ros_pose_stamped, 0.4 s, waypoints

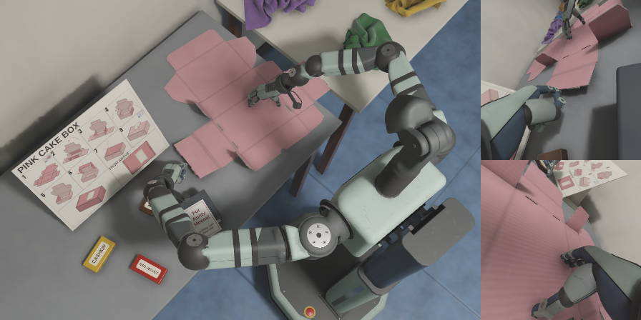R 568 -57 12, 3 2 -100, 61 79 4, 81, tips 13 -12 102, 18 89 104, 4 89 105, -11 90 102. L 514 348 26, -7 -13 -99, -70 71 -4, 0, tips 28 -65 79, 25 -94 101, 4 -34 54, -9 -31 49. Base. Camera -32 560 1585, 28 -25 -93, -62 -79 2
right_pose: {position: {x: 0.5681, y: -0.0574, z: 0.0125}, orientation: {x: 0.322, y: 0.947, z: 0.016, w: 0.009}}
right_gripper: {position: 0.0806}
right_thumb: {thumb_x: 0.0133, thumb_y: -0.0117, thumb_z: 0.1022}
right_index: {index_x: 0.0178, index_y: 0.0891, index_z: 0.1042}
right_middle: {middle_x: 0.0035, middle_y: 0.0893, middle_z: 0.1050}
right_ring: {ring_x: -0.0105, ring_y: 0.0899, ring_z: 0.1022}
left_pose: {position: {x: 0.5137, y: 0.3478, z: 0.0261}, orientation: {x: 0.377, y: -0.924, z: 0.045, w: 0.056}}
left_gripper: {position: 0.0000}
left_thumb: {thumb_x: 0.0279, thumb_y: -0.0655, thumb_z: 0.0793}
left_index: {index_x: 0.0254, index_y: -0.0940, index_z: 0.1012}
left_middle: {middle_x: 0.0044, middle_y: -0.0337, middle_z: 0.0536}
left_ring: {ring_x: -0.0085, ring_y: -0.0314, ring_z: 0.0492}
base: {forward: 0.0000, left: 0.0000, turn_left: 0.000}

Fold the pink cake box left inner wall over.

right_pose: {position: {x: 0.5634, y: -0.0604, z: -0.0053}, orientation: {x: 0.324, y: 0.946, z: 0.010, w: 0.004}}
right_gripper: {position: 0.0725}
right_thumb: {thumb_x: 0.0160, thumb_y: -0.0047, thumb_z: 0.1038}
right_index: {index_x: 0.0178, index_y: 0.0890, index_z: 0.1043}
right_middle: {middle_x: 0.0036, middle_y: 0.0803, middle_z: 0.1070}
left_pose: {position: {x: 0.5132, y: 0.3406, z: 0.0021}, orientation: {x: 0.382, y: -0.921, z: 0.049, w: 0.053}}
left_thumb: {thumb_x: 0.0271, thumb_y: -0.0661, thumb_z: 0.0791}
left_index: {index_x: 0.0246, index_y: -0.0928, index_z: 0.1019}
left_middle: {middle_x: 0.0044, middle_y: -0.0338, middle_z: 0.0535}
left_ring: {ring_x: -0.0085, ring_y: -0.0314, ring_z: 0.0491}
base: {forward: -0.0002, left: -0.0001, turn_left: 0.001}
